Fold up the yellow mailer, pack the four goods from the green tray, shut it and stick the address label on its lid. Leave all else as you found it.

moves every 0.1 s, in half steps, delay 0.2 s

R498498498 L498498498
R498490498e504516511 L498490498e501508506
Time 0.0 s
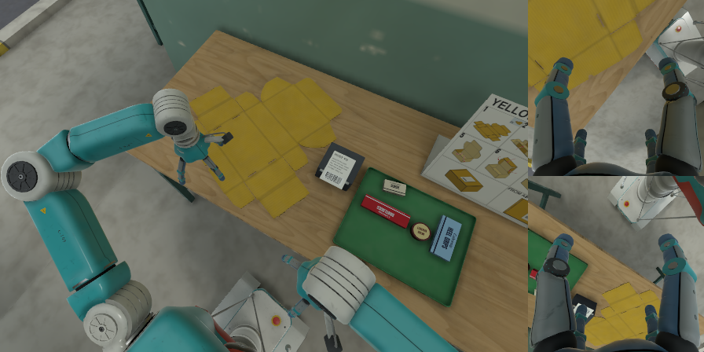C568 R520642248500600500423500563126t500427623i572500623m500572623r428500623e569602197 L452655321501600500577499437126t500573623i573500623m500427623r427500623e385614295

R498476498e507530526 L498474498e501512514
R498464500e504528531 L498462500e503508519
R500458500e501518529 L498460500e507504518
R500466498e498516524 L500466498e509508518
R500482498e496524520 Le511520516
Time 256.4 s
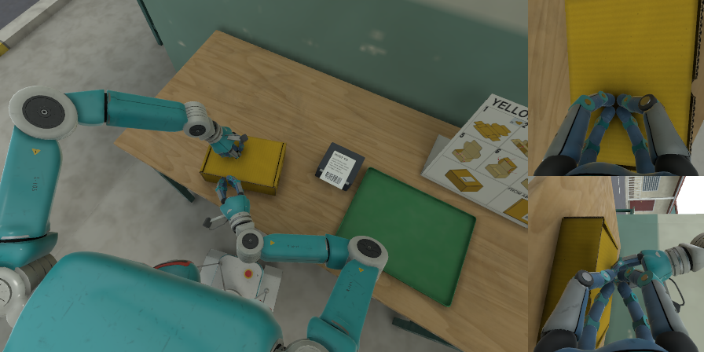C568 R464679316464521591560431540011t500488624i512500623m500512623r488500623e556671261 L469686345536593505548486413009t500511623i511500623m500489623r490500623e392598320

R504480499t500492500i508500500m500508500r492500500 L500490500t500509500i508500500m500488501r474500505
R509446494t500490500i510500500m500510500r490500500e509470516 L500452498498498500500t500517500i517500500m500478500r463500503
R512422490m500509500e512456523 L498418498t500519500i521500500m500478499r457500498
R510416488e512454523 L498402498t500515500m500486499r483500496
R512418488e510450522 L499422496r503500496
R514418490e510446522 L500462498500498500500r513500498
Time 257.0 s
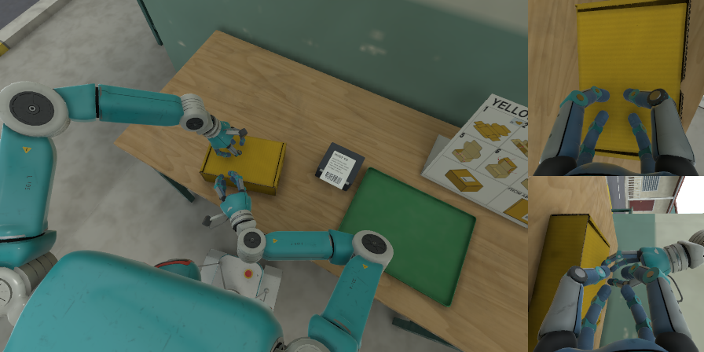C568 R466669316463521591560431540027t500479624i519500623m500519623r481500623e557666264 L469677345536593505549486414039t500525623i524500623m500473624r460500627e389593318

R510436492e507458518 Lr511500499
R505470495
Lr503500500
R498498498
hold
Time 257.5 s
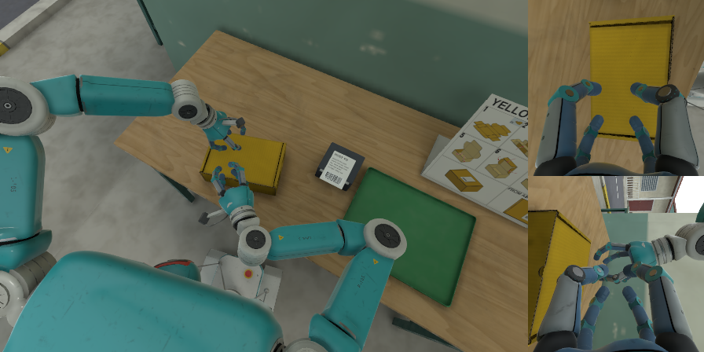C568 R469653314464521591560431540030t500478624i522500623m500522623r478500623e559655268 L469667345536593505550486414054t500533623i533500623m500466623r465500623e388588316

L498496500 B500500495
B500500484
L498498498 B500500467
R501496496 L501498494 B500499451
L503498496 B500497441
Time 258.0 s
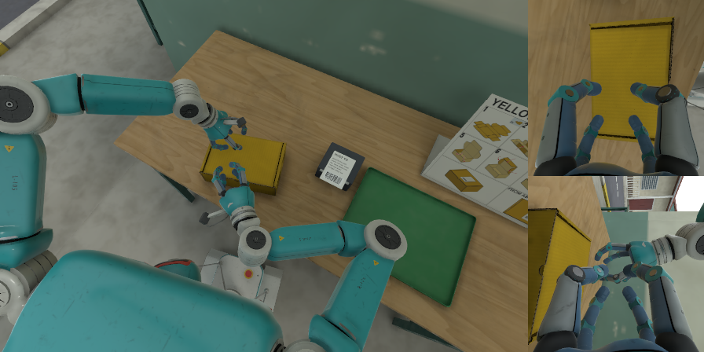C568 R470653313465521591561431539030t500478624i522500623m500522623r478500623e560655266 L471667345536593504548485413054t500533623i533500623m500466623r466500623e389588317

B500496436
R502498500 L502498500 B500494435
B499491441
B499488452
B499486464
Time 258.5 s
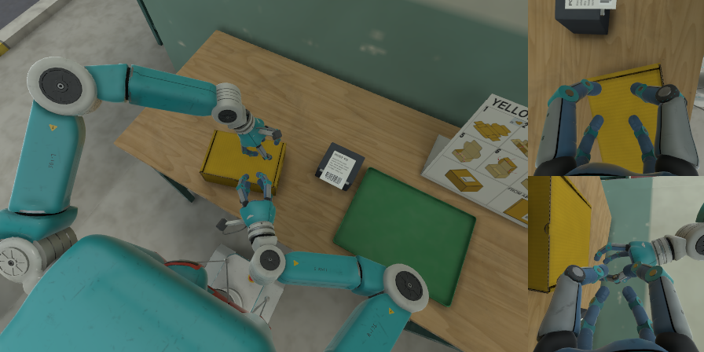C568 R489653306486521597568431525030t500478624i522500623m500522623r478500623e566655241 L496667336536593497528486405054t500533623i533500623m500466623r466500623e410588328

R498498500 L498498500 B499485480
hold
R494496499 L494496499
hold
R500498500 L500498500
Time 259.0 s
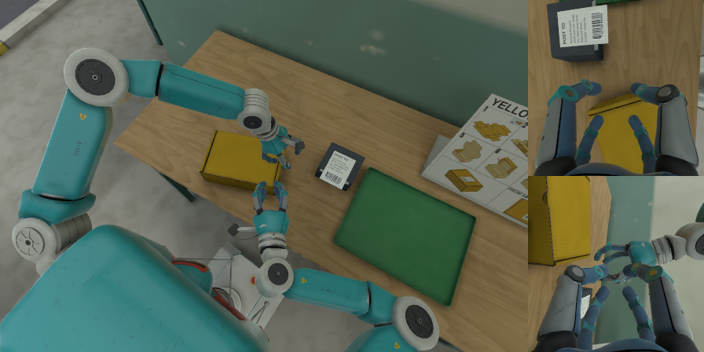C568 R497653301497521598570431517030t500478624i522500623m500522623r478500623e566655228 L507667331536593493517486403054t500533623i533500623m500466623r466500623e421588332

hold
hold
hold
R498498498
hold
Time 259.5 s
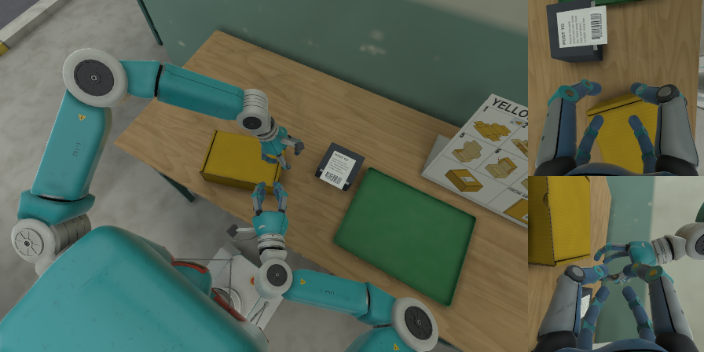C568 R497653301497521598570431517030t500478624i522500623m500522623r478500623e566655228 L507667330536593492517486403054t500533623i533500623m500466623r466500623e421588331

hold
R522496535498510502500 L461496513501492508500 B500500500
R544498569494518501500e495486517 L425496531501484516500
R552502581494520501500e494482519 L412494537501480518500
R558508580494522501500e492488519 L412496537498480520500
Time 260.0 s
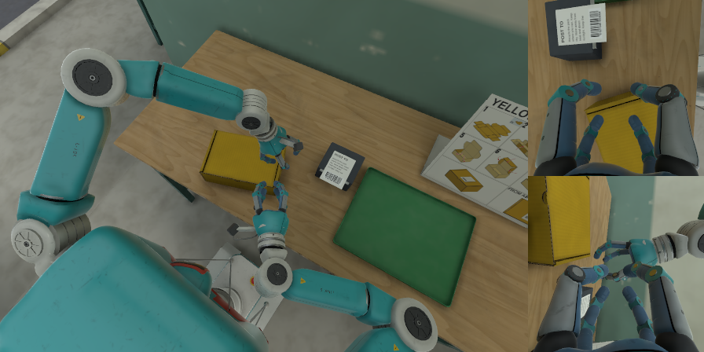C568 R499653303500522598571432516030t500478624i522500623m500522623r478500623e565655228 L504667331533594493520486403054t500533623i533500623m500466623r466500623e419587331

R561514576493522503500e490492519 L412498537498480520500
R560518570493522503500e489496518 L412496537500480520500
R564524563494522501500e487502516 L412496537500480520500
R568530551494522501500e490506510 L414496535500480520500
R564536518494524501500e499512496 L412498535500482520500e453504510
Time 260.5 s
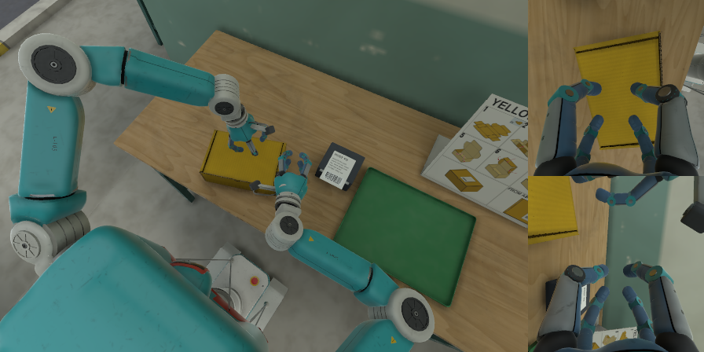C568 R516657325519528594574433505030t500478624i522500623m500522623r478500623e563651233 L480667342517599498539492408054t500533623i533500623m500466623r466500623e406581333

R557540478493522503500e508518479 L419496534501482518500e450512515
R547540444494520501500e517524461 L449498521500488512500e470510509
R540540424494518501500e521526451 L483498505e493504503
R534542417496518501500e520526445 Le502500500
R525536419496516501500
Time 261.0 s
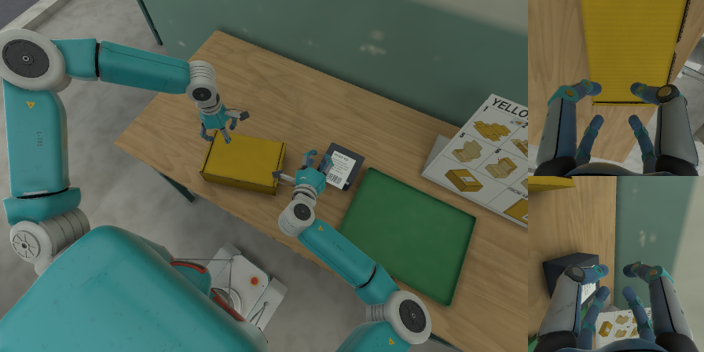C568 R532667326538534586575434494030t500478624i522500623m500522623r478500623e564655230 L459667351501600500554499416054t500533623i533500623m500466623r466500623e395582335

R513520450
R503506482
hold
hold
hold
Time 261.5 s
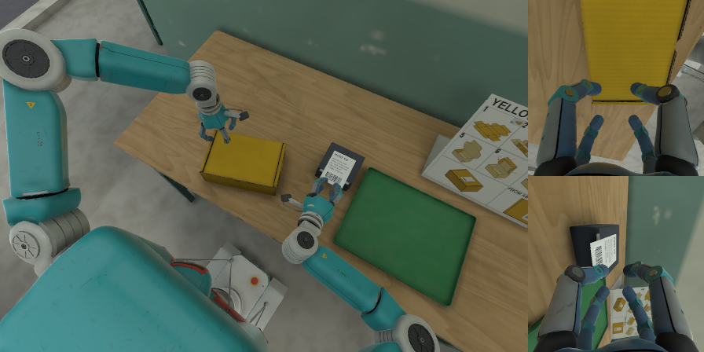C568 R539675310546537581575435488030t500478624i522500623m500522623r478500623e568660219 L459667351500600500554500416054t500533623i533500623m500466623r466500623e395582335

R500496498
R504510503 L500496498
R509532508500502500500
R512548510
R512550512500502500500e493520495 L500498498
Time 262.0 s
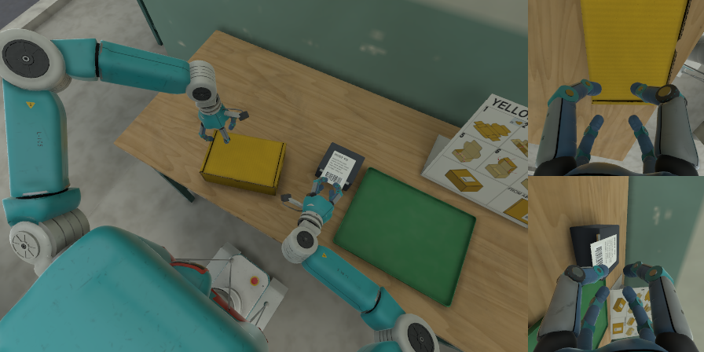C568 R539676311546538581575434488030t500478624i522500623m500522623r478500623e568660219 L459667351500600500554500416054t500533623i533500623m500466623r466500623e395581335

R511542516e494514501
R512532521e493510505
R514522521e495504505
R514510521
R512502521
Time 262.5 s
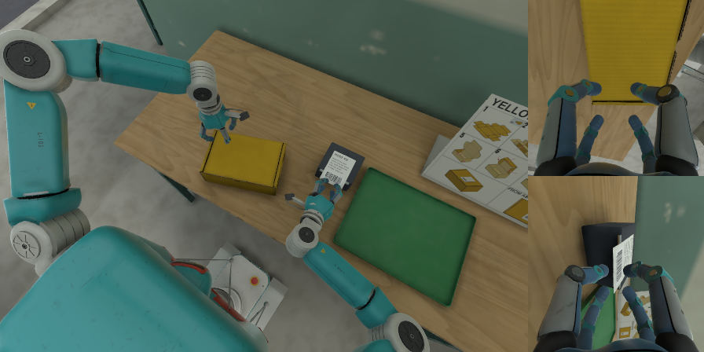C568 R542689315547538580574434487030t500478624i522500623m500522623r478500623e565665219 L459667351500600500554500416054t500533623i533500623m500466623r466500623e395582334

R511498520
R507496516
hold
hold
R500496498
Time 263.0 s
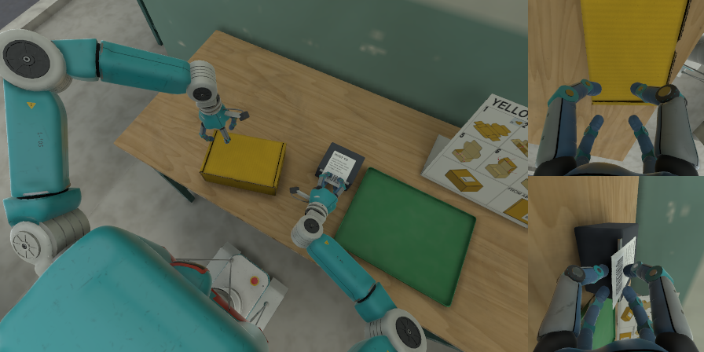C568 R546691321547538580574434487030t500478624i522500623m500522623r478500623e564665221 L459667351500600500554500416054t500533623i533500623m500466623r466500623e395582334

hold
hold
hold
R498496498
hold
